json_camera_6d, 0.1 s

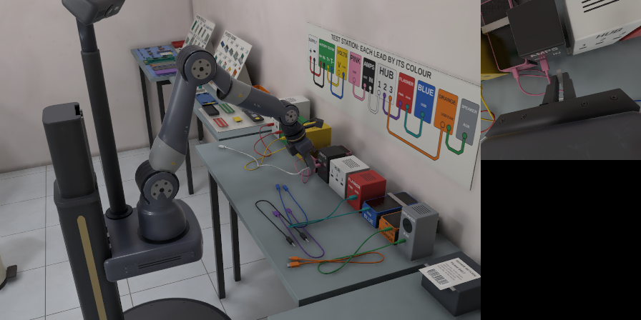R 237 16 1657, 43 73 53, 35 40 -85, 11. Base. Camera 1638, -4 -89 -45
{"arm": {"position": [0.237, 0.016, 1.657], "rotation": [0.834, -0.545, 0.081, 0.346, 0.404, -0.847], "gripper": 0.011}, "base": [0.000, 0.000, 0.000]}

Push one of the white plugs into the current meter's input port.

{"arm": {"position": [0.256, 0.025, 1.663], "rotation": [0.834, -0.546, 0.076, 0.341, 0.402, -0.850], "gripper": 0.000}, "base": [0.000, 0.000, 0.000]}
